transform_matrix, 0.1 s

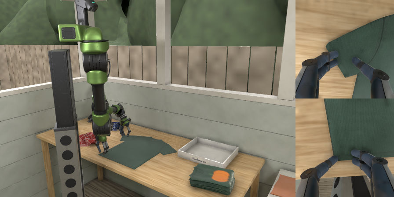R 87 210 831, 0 0 -100, 64 -77 0, 32, tips 0 -25 145, 12 24 147, -12 24 147. L 300 483 831, 0 0 -100, 64 -77 0, 31, tips 0 25 145, 12 -23 147, -12 -23 147. Base. Camera 53 -1507 1659, 22 94 -25, 97 -23 -2
right matrix: 0.771 0.637 -0.001 0.087 0.637 -0.771 -0.002 0.210 -0.002 0.001 -1.000 0.831; gripper: 0.032; thumb: 0.000 -0.025 0.145; index: 0.012 0.024 0.147; middle: -0.012 0.024 0.147
left matrix: 0.772 0.636 0.001 0.300 0.636 -0.772 -0.001 0.483 0.000 0.001 -1.000 0.831; gripper: 0.031; thumb: 0.000 0.025 0.145; index: 0.012 -0.023 0.147; middle: -0.012 -0.023 0.147
base: 0.000 0.000 0.000

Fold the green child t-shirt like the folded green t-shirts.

right matrix: 0.771 0.637 -0.002 0.087 0.637 -0.771 -0.001 0.210 -0.002 -0.001 -1.000 0.826; thumb: 0.000 -0.025 0.146
left matrix: 0.772 0.636 0.001 0.300 0.636 -0.772 0.001 0.483 0.002 0.000 -1.000 0.826; index: 0.012 -0.024 0.147; middle: -0.012 -0.024 0.147
